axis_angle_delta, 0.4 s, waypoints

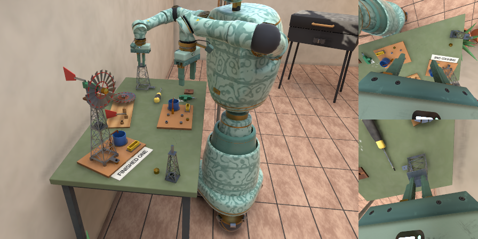R 366 -487 161, 0 -1 -100, 81 -59 0, 15. L 422 156 306, 0 0 -100, 89 45 0, 67. Base. Camera 939 1034 729, -41 -75 -51, -88 48 0

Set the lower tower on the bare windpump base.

right position: 0.1 0.1 1.0; rotation: -0.34 -0.77 -0.55 0.1; gripper: 0.0
left position: 0.0 0.0 0.0; rotation: 0.89 0.44 0.11 0.4
base: 0.0 0.0 0.1
